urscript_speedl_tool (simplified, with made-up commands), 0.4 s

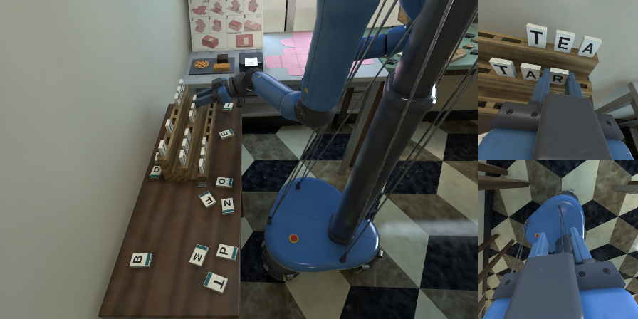R 259 685 946, -7 100 2, 80 4 59, 44. L -181 549 818, -94 34 1, 1 0 100, 31. Base. Camera 1489, -4 73 68, 100 5 0

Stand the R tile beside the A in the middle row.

right: speedl(in_tool([0.000, 0.000, 0.000, 0.00, 0.00, 0.00]), a=5)
right: rq_move(137)
left: speedl(in_tool([0.001, 0.001, -0.003, 0.00, 0.00, 0.00]), a=5)
left: rq_move(131)
set_base([0.000, 0.000, 0.000])
